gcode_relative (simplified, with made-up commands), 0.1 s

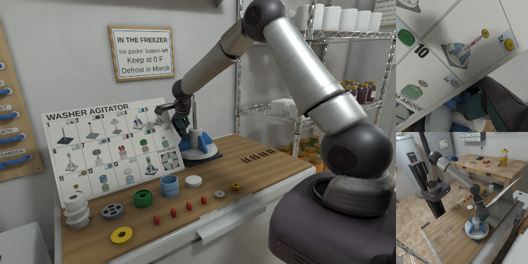R 673 -54 107, -14 -23 -96, 97 -21 -9, 1, tips 15 35 124, 16 56 126, 7 45 62, -10 43 56, -22 42 51. Base. Camera -32 487 432, 71 -63 -33, -67 -74 -4

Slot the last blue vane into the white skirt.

G91 G1 X-2.3 Y-0.1 Z-1.3 A-0.3 B-1.8 C-0.4 S0.0
